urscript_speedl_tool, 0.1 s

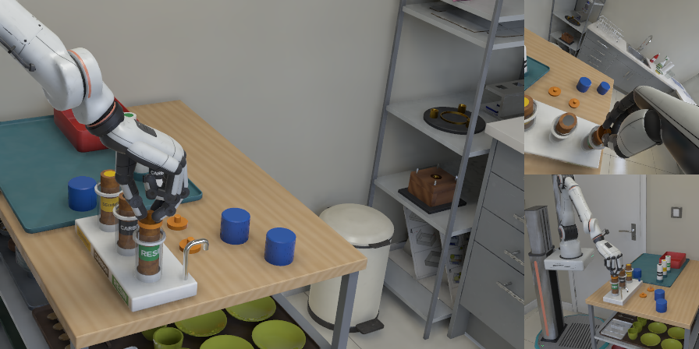R -137 741 1278, 0 100 0, 95 0 31, 6, tips 22 53 176, 33 81 178, 8 79 177, -14 57 91, -30 56 82. Base. Camera 915, 4 46 89, 100 -8 0

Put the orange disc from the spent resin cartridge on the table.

speedl(in_tool([-0.002, 0.002, -0.052, -0.02, -0.03, 0.04]), a=5)
rq_move(250)
set_thumb([0.000, 0.000, 0.000])
set_index([0.000, 0.000, 0.000])
set_middle([0.000, 0.000, 0.000])
set_ring([0.000, 0.005, -0.016])
set_little([-0.003, 0.004, -0.012])
set_base([0.000, 0.000, 0.00])
